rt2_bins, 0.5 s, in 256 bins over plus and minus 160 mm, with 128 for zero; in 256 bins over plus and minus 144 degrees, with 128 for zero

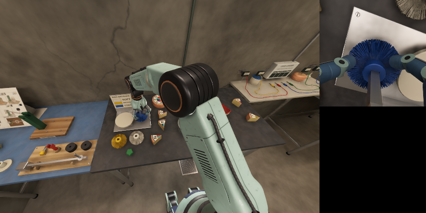R 509 256 75, 0 0 -100, 20 98 0, 54, tips 0 -35 146, 30 17 146, -31 18 146. Base. Camera 51 198 628, 67 -10 -73, -15 -99 0

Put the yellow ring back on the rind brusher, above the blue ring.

0 127 130 200 128 128 128 159 128 128 128 128 128 128 128 128 128 128 128 128
